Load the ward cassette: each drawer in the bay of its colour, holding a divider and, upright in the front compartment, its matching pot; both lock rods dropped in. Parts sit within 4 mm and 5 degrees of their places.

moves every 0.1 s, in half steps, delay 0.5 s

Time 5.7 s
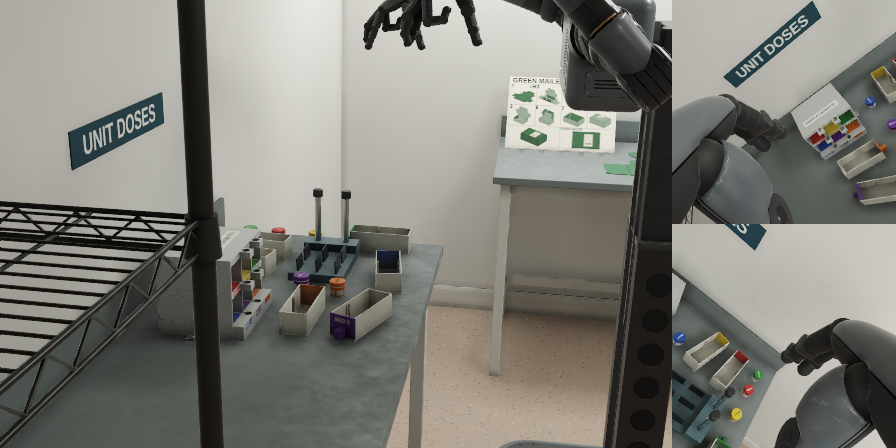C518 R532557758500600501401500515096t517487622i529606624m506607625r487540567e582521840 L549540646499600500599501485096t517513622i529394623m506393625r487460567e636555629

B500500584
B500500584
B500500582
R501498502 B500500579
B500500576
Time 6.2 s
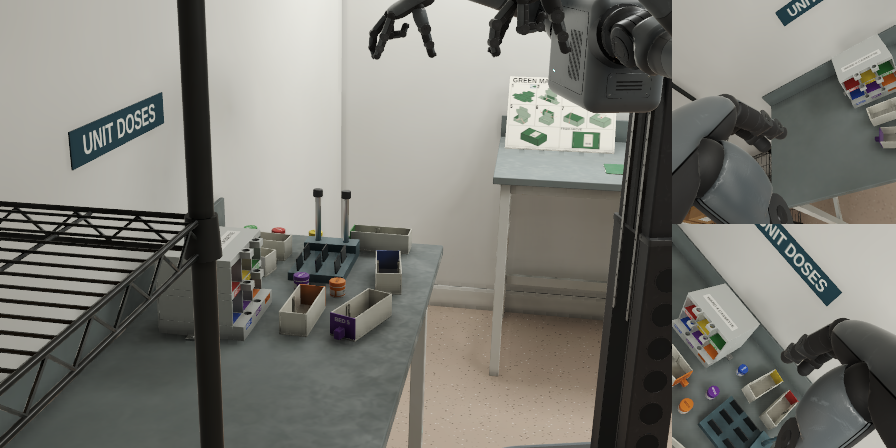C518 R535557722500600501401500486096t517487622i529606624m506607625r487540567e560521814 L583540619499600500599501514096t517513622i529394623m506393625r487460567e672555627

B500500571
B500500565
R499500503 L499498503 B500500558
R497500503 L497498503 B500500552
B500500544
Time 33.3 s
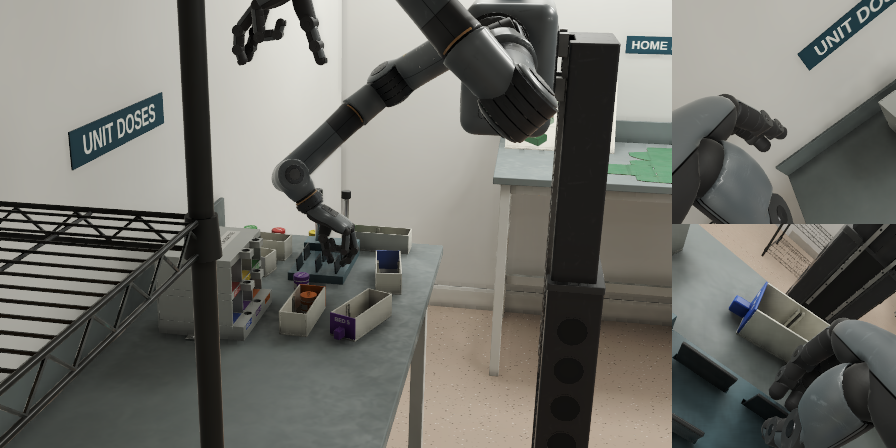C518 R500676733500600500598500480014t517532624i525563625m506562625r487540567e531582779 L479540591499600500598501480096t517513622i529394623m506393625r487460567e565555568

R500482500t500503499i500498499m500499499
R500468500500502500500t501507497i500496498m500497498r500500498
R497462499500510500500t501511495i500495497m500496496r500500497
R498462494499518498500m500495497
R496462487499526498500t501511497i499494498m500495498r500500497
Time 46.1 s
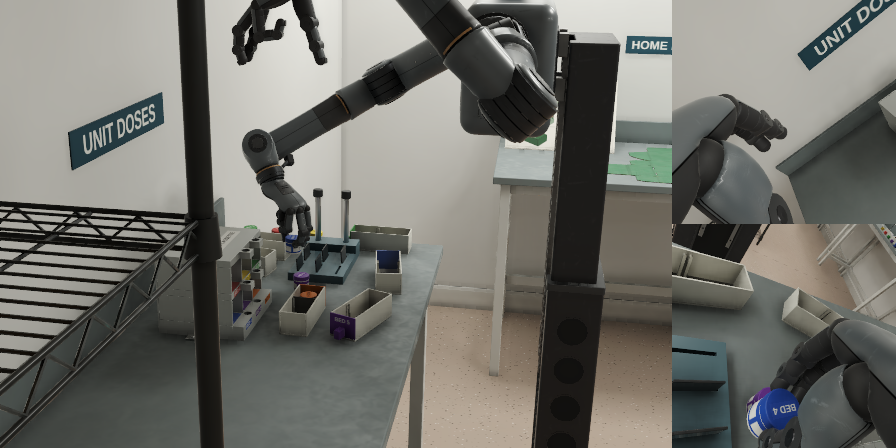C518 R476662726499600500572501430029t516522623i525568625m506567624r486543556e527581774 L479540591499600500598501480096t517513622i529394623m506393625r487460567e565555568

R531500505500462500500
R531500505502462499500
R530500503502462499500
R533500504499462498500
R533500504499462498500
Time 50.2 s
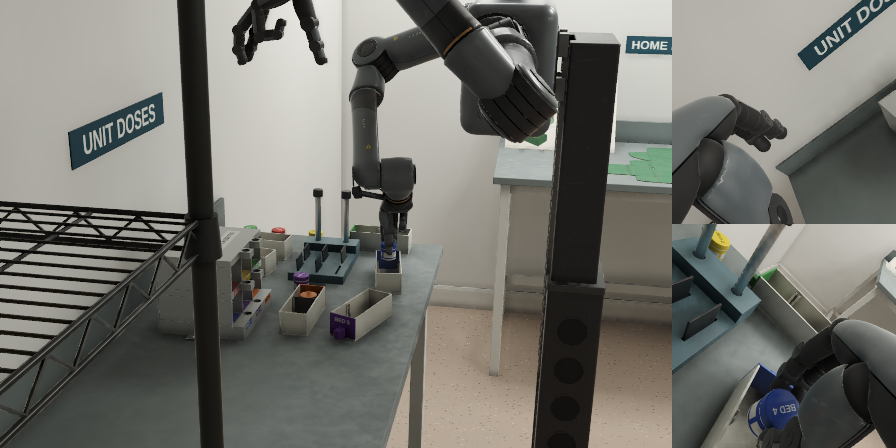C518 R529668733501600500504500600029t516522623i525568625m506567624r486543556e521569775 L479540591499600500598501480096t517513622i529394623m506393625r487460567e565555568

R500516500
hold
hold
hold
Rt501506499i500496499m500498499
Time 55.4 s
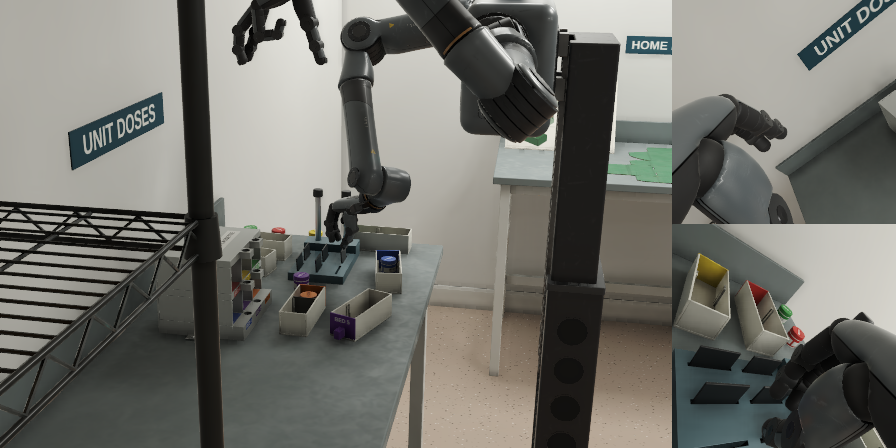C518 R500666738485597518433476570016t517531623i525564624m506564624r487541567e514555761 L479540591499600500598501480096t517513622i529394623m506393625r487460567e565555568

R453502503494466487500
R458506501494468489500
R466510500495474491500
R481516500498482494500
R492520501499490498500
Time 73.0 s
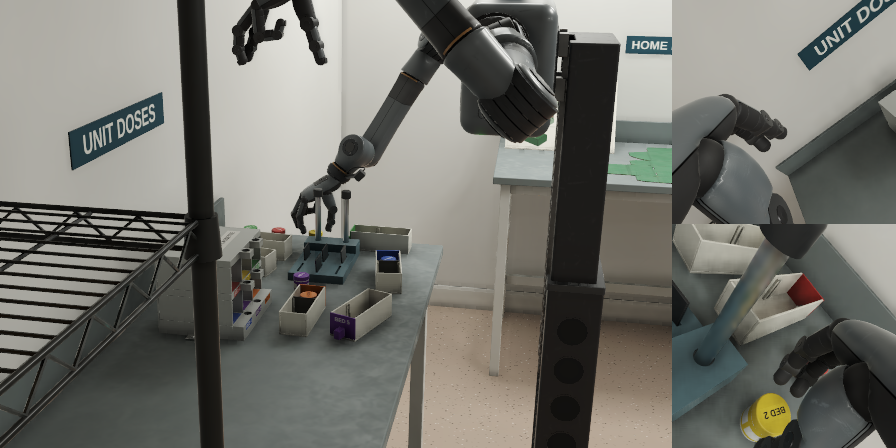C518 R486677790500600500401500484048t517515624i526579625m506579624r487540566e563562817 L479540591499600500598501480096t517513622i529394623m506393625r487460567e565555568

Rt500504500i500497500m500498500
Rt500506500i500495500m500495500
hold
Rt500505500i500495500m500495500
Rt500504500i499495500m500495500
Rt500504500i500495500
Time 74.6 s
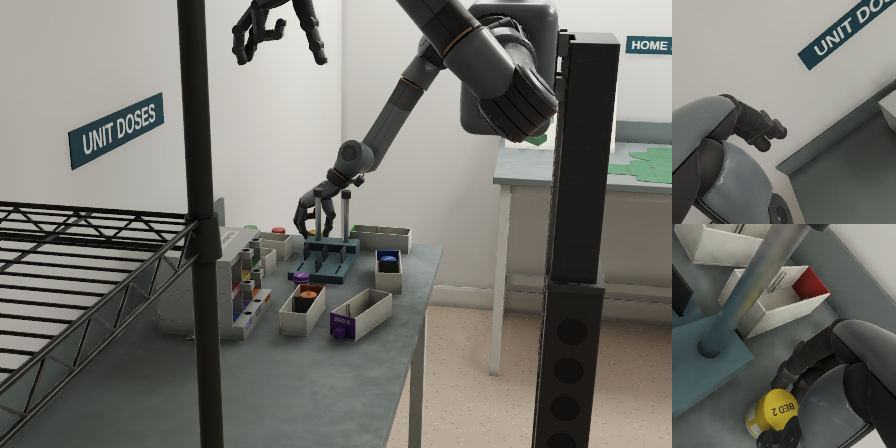C518 R486680790500600501401501484031t517521624i526570625m506568625r487540566e563565816 L479540591499600500598501480096t517513622i529394623m506393625r487460567e565555568

R465440501500514500500i500494499r500500497
R440442503500516500500t501509499
R420456501499518498500t501510498m500497499r500501497
R406468497499520498500
R403478492502520499500t501511498i499493499r500501498
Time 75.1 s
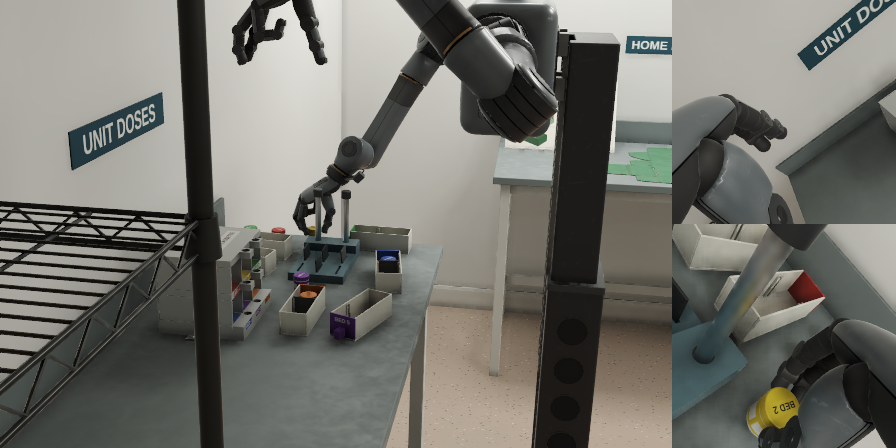C518 R485676790500600501401500485029t517523623i526570625m506569624r487540562e562561817 L479540591499600500598501480096t517513622i529394623m506393625r487460567e565555568

R401486480502518499500m500496499r500501498
R404492464500518500500e428504435
R416496443501520502500r500501499e439512436
R436500426503520501500e447510435
R453502412502520499500e455516439
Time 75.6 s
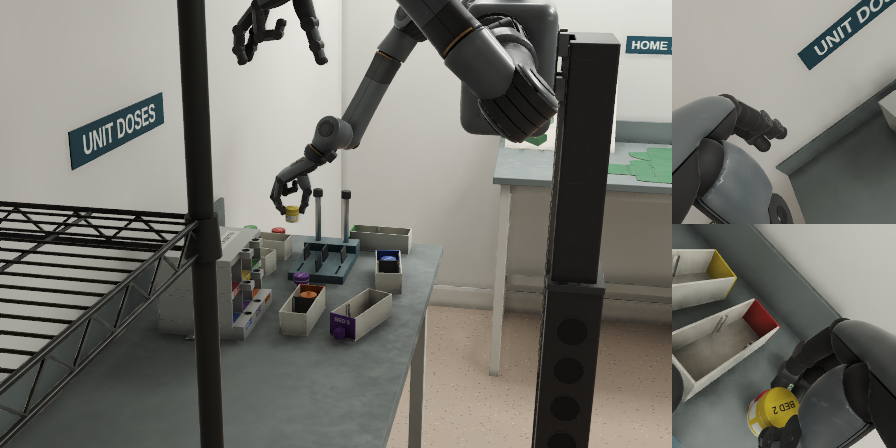C518 R469664790501600500400501500029t516524624i526570625m506568624r487541558e545547811 L479540591499600500598501480096t517513622i529394623m506393625r487460567e566555568

R469502403502520499500e469524451
R482502399500518500500e482532464
R490502404500518500500e484534465
R494504418500516500500
R495506434501512502500
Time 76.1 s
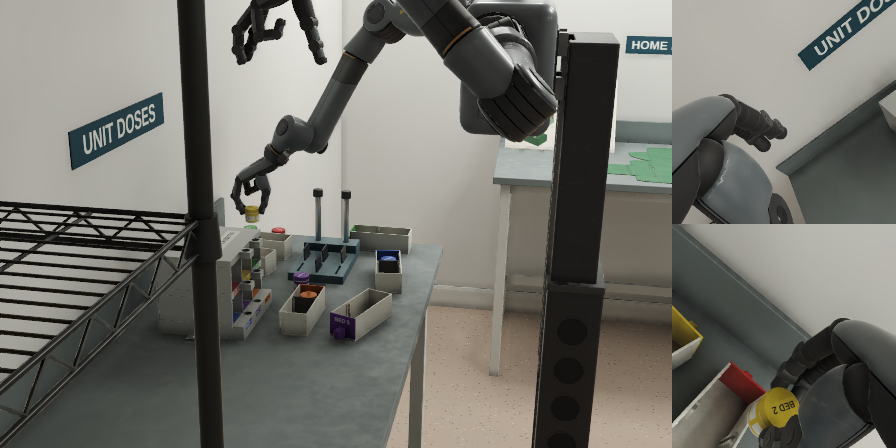C518 R446661782501600500401501516029t516524624i526570625m506568624r486542556e527547794 L479540591499600500598501480096t517513622i529394623m506393625r487460567e566554568

R497516459501508502500
R500520481
R500514494500502500500
hold
hold
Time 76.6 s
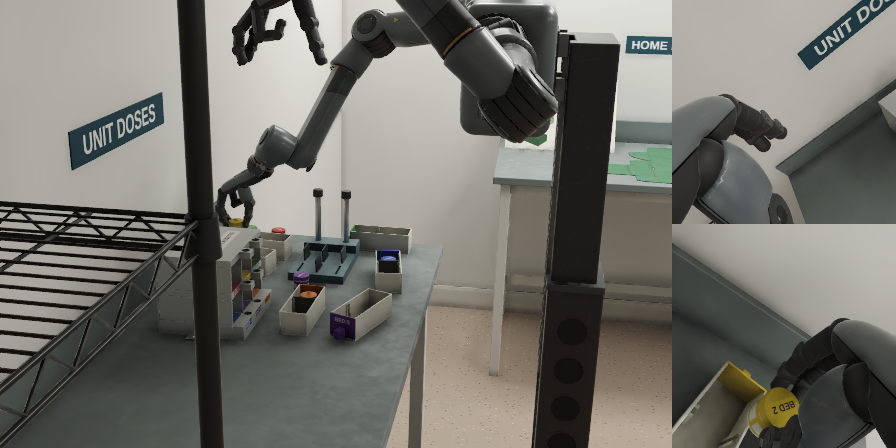C518 R439662755502600500406501534029t516524624i526570625m506568624r486543556e521554782 L479540591499600500598501480096t517513622i529394623m506393625r487460567e565555568

hold
R502510499
R502520499
R500530500
R499534498
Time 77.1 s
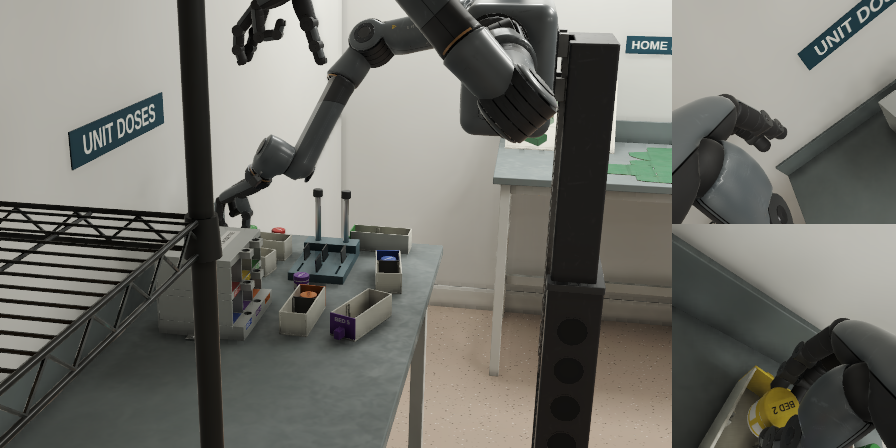C518 R439665749501600501408501538029t516524624i526570625m506568624r486543556e519559778 L479540591499600500598501480096t517513622i529394623m506393625r487460567e565555568

R502536499e503528482
R500534500e503526482
R500532500e503530482
R502528499e504526486
R500516500e504514492
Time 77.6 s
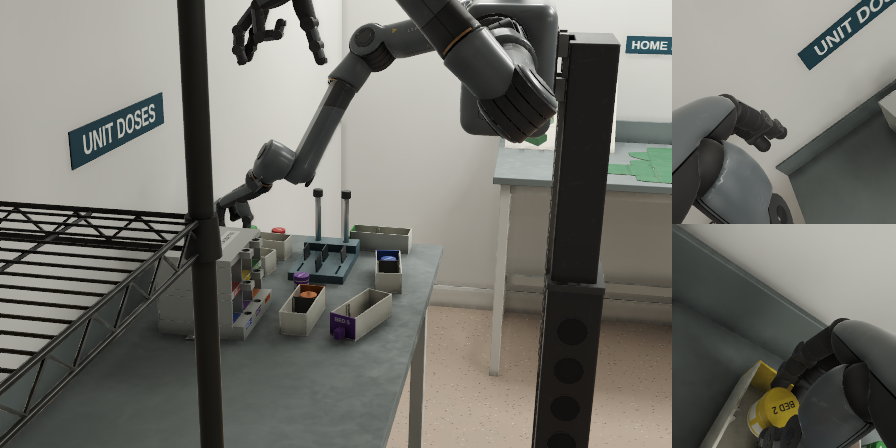C518 R439669749501600501408501538029t516524624i526570625m506568624r486543556e520562777 L479540591499600500598501480096t517513622i529394623m506393625r487460567e565555568

Re501504496
hold
hold
Rt502508499i500495499m500498500
Rt501503500i500498500m500499500
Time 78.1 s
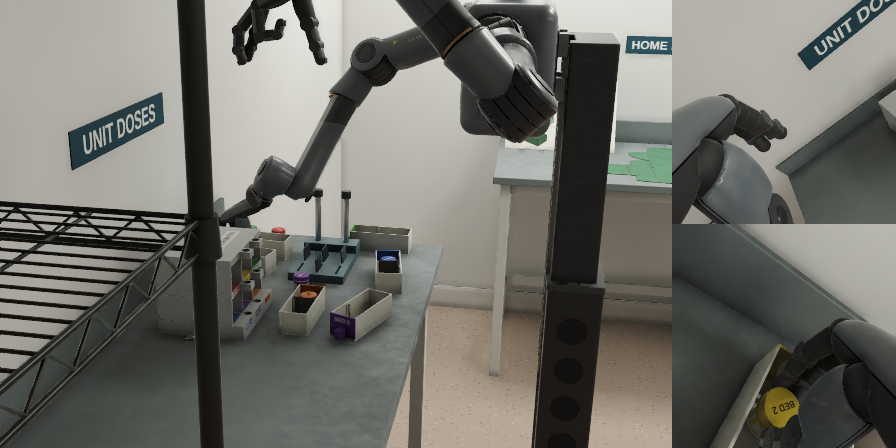C518 R439677749501600501408501538029t516524624i526570625m506568624r486543556e521569772 L479540591499600500598501480096t517513622i529394623m506393625r487460567e565555568

Rt500499500i500501500m500501500
Ri500501500
Rt500498500i500502500m500502500
Rt500498500i500502500m500503500
Rt500497500i500503500m500503500
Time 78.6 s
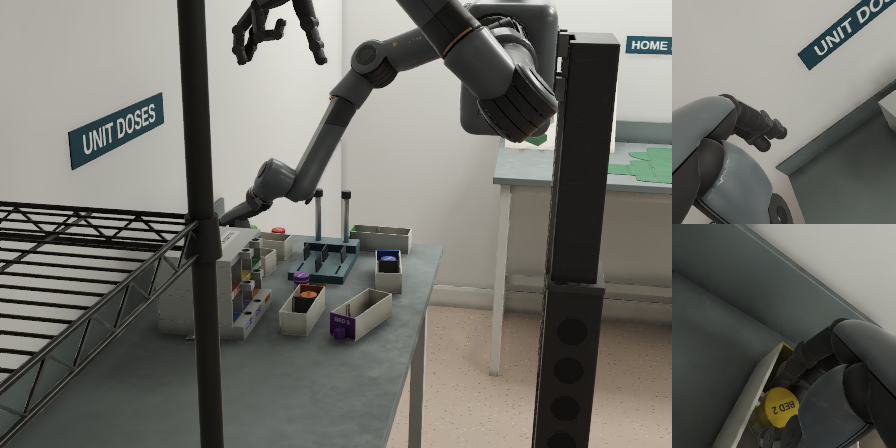C518 R439679749501600501407501538029t516524624i526570625m506568624r486543556e521570772 L479540591499600500598501480096t517513622i529394623m506393625r487460567e565555568

Rt500498500r500499503
Rt500499500r500499505
Rr500499504
R501500502501500504500t500501500r500499503
R502496499505500515500i500499499r500499504
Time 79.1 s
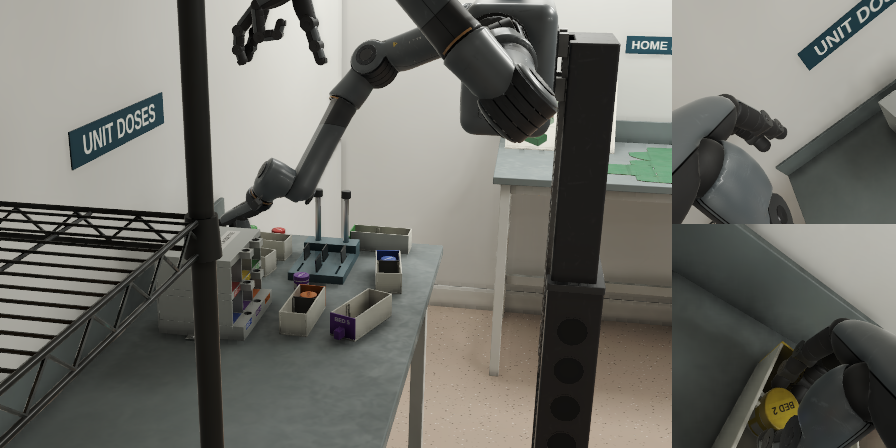C518 R439679749501600501407501538034t516521624i526572625m506571624r486543556e521570772 L479540591499600500598501480096t517513622i529394623m506393625r487460567e565555568

R503494497511500526500r500499504
R503494497512500532500r500500504
R503494497514498536500
R504494499514498536500r500500502
R502494499513500534500e520540498
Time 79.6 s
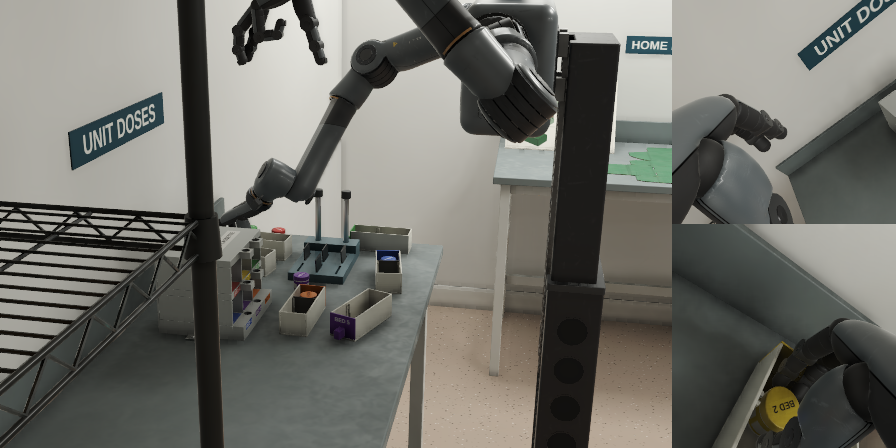C518 R439679749500600501408500538037t516519624i526574625m506573624r487541561e521570772 L479540591499600500598501480096t517513622i529394623m506393625r487460567e565555568

R498496501513500534500
R499498503512500532500e526548489
R495498504507500521500
R489498506
R483498507
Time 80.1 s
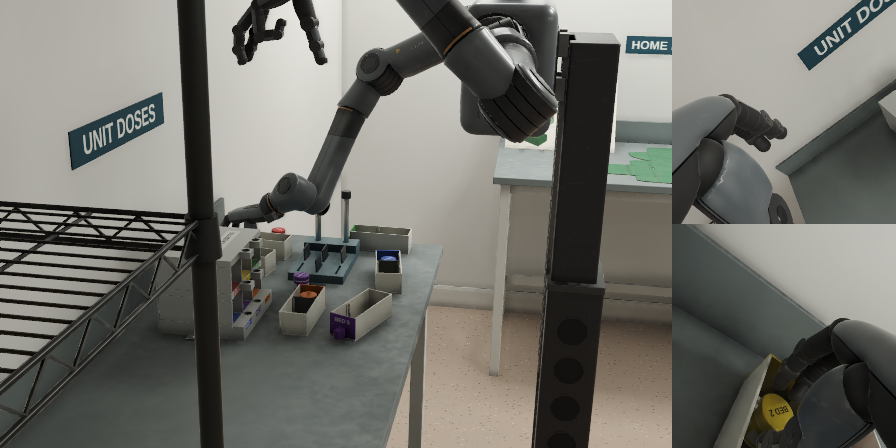C518 R439677748472595512412470536036t516520624i526573624m506573624r487541566e524576774 L479540591499600500598501480096t517513622i529394623m506393625r487460567e565555568

R485500507
hold
R498500501
R500500500
hold
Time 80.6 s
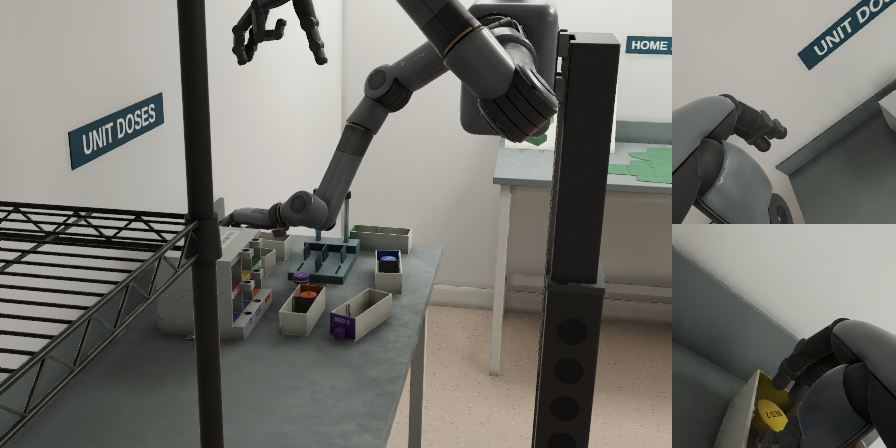C518 R436675749453586519420449533036t516520624i526573624m506573624r487540567e529584772 L479540591499600500598501480096t517513622i529394623m506393625r487460567e565555568

R500498500t500504500i500498500m500497500
R504488499t500506500i499492500m500495500
R506474498t500506500i499491500
R506462500t500506500i500496500m500495500
R506460500499500498500t500505500i500497500m500495500
R523470505498498492500t500501499i500499500m500499500
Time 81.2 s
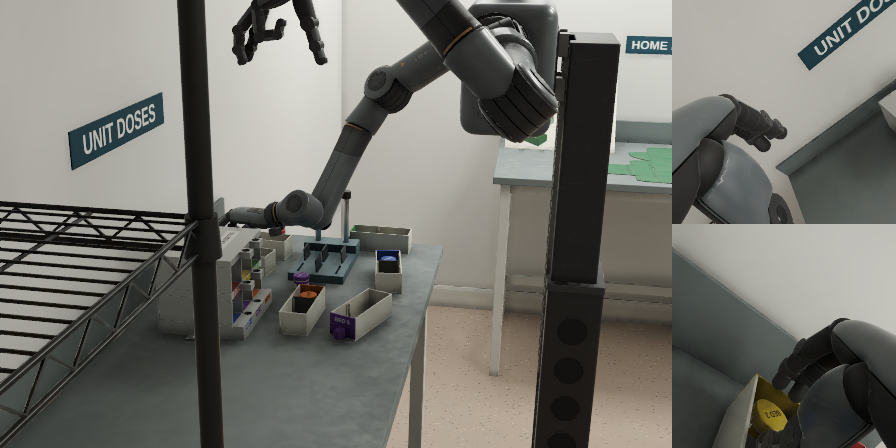C518 R434675750453586519420449533036t516520624i526573624m506573624r487540567e529585771 L479540591499600500598501480096t517513622i529394623m506393625r487460567e565555568

R542482507495494485500t501505498i500496499m500498499r500500499e501458550
R566492510493492477500t500502500i500499500m500499500r500499500e509452560
R583496511491490473500t500505499i500499499m500497499r500500499e517450566
R597498513490488470500t501507498i500498499m500496499r500500497e527450569
R601498513489488466500t500498501i500500501m500500501r500500501e529448564
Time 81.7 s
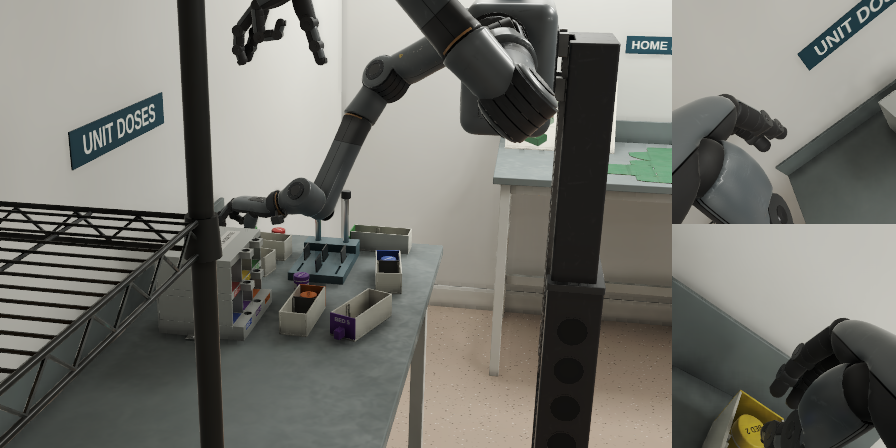C518 R436668750454587519420450533020t517529624i525565625m506565624r487540567e528579777 L479540591499600500598501480096t517513622i529394623m506393625r487460567e565555568

R599500512491488465500t500499501i500501501m500501501r500500501e528450554
R594502511493488466500t500502500i500499500m500499500r500500499e527452546
R581506509495490470500t500498500i500501500m500501500r500500501e521464531
R564510509494492477500i500501500r500500501e515476520
R540522506497494484500
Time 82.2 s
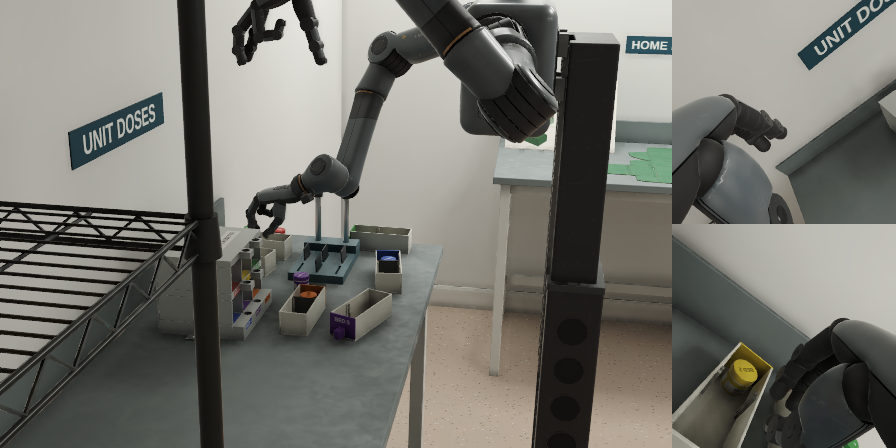C518 R458666752474596509408472528010t517535622i525562623m506562623r487540565e531567793 L479540591499600500598501480096t517513622i529394623m506393625r487460567e565555568

R516526503
R504520501499498496500
hold
hold
hold
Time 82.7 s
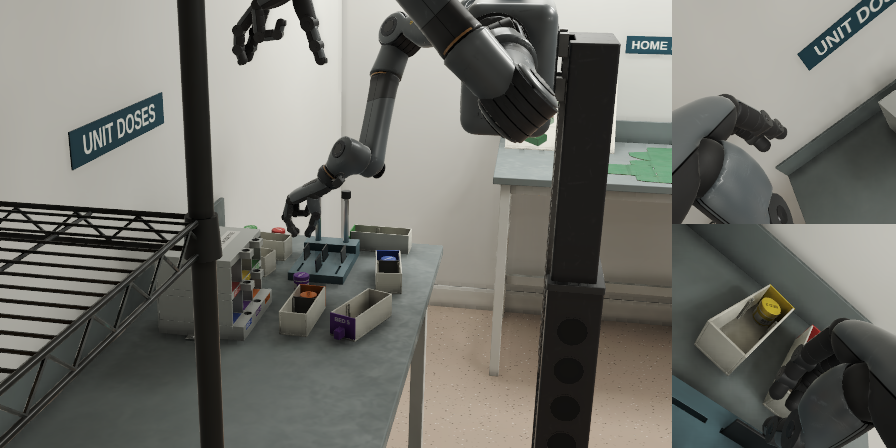C518 R480667754498600501402498520015t517532623i525563624m506564624r487540567e538557804 L479540591499600500598501480096t517513622i529394623m506393625r487460567e565555568

hold
Re518520509
Re543544522
Re556556524
Re556558518
Re556558511
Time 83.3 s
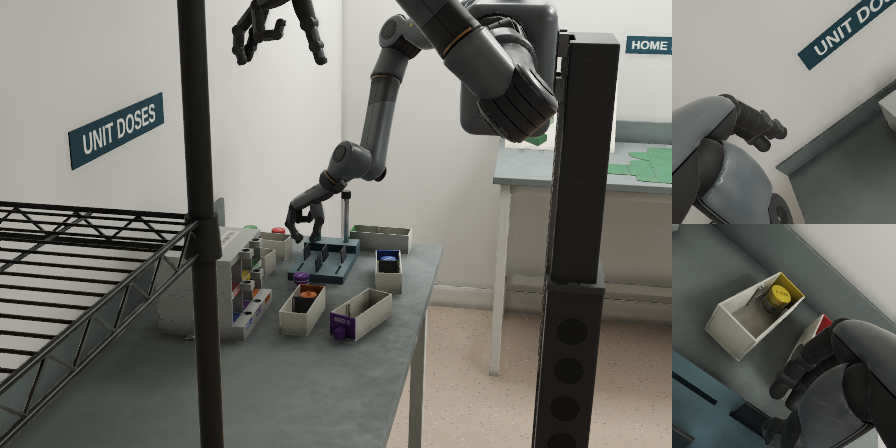C518 R481671755501600501402501519016t517531623i525564624m506564624r487540567e538558804 L479540591499600500598501480096t517513622i529394623m506393625r487460567e565555568

Re557558507
R501500502e555556501
Re557560494
Re557562488
Re555562480
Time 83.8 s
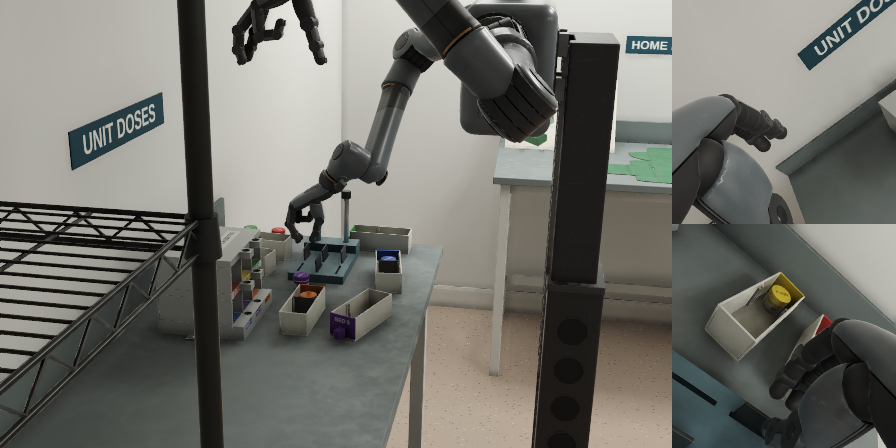C518 R481671754501600501402501519016t517531623i525564624m506564624r487540567e548568808 L479540591499600500598501480096t517513622i529394623m506393625r487460567e565555568

Re555562474
R500500500500502500500e555562468
Re554562459
R500500500e554560451
Re553558443
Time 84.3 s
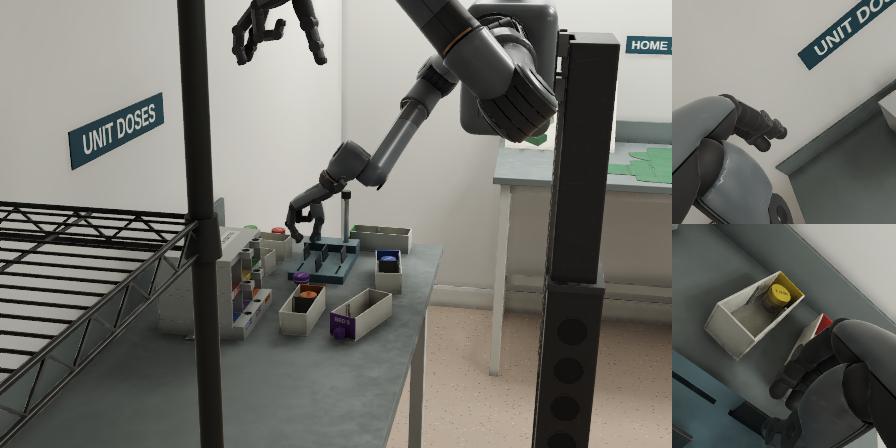C518 R481671754501600500402501519016t517531623i525564624m506564624r487540567e563584808 L479540591499600500598501480096t517513622i529394623m506393625r487460567e565555568

R502502499e550556435
R503502501e540546441
R503502501502500499500e522524463
Re506508487
hold
